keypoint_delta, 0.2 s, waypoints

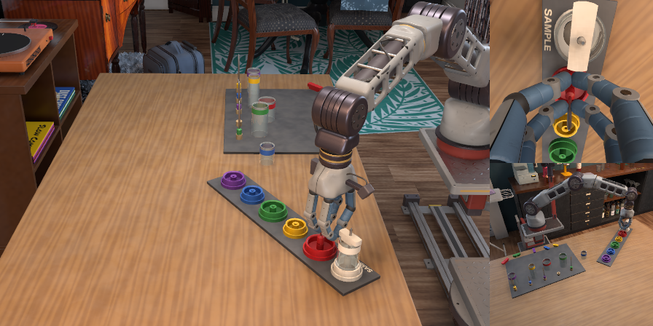R 171 698 1007, 0 100 0, -75 0 -67, 0, tips 18 -6 146, 18 7 146, -18 6 147, -18 -11 147. Base. Camera 772, 1 48 88, 100 -1 0

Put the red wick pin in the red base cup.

R502498501508501509484499487t500487501i500512501m500512500r500492500 B500501500
